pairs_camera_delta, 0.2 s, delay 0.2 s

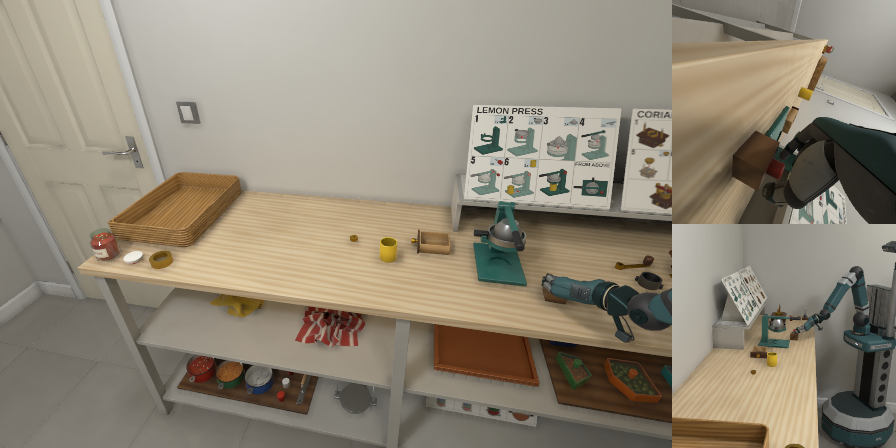R 591 151 985, 30 -12 95, -95 -14 28, 25, tips 15 19 124, 15 75 126, 7 43 74. Base. Camera 725, -3 -85 -53

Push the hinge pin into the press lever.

position x=+0 y=+0 z=+0 rotation rx=+0.0 ry=-0.2 rz=-0.1 grip=-8 thumb thumb_x=+0 thumb_y=+5 thumb_z=+0 index index_x=+0 index_y=-6 index_z=+0 middle middle_x=+0 middle_y=+0 middle_z=+0 | base forward=+0 left=+0 turn_left=+0.0
